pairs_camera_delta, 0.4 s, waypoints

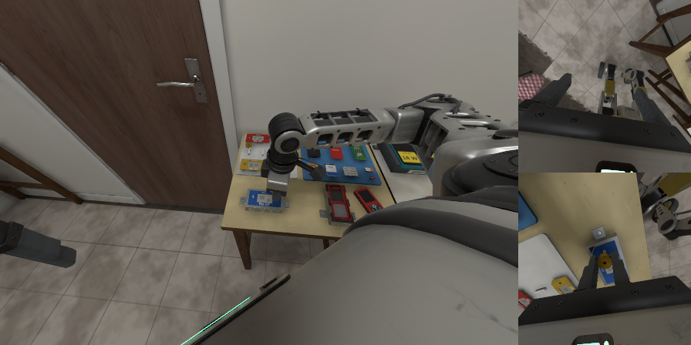R 51 56 493, 0 63 78, -22 76 -61, 24. L -294 127 194, 0 63 78, 87 -39 31, 110. Base. Head -30 51. Camera 484, 0 -63 -78

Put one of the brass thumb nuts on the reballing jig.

R: position x=+0 y=+5 z=+7 rotation rx=-0.1 ry=-0.2 rz=-0.1 grip=-7 | L: position x=+0 y=+0 z=+0 | base forward=+0 left=+0 turn_left=+0.0
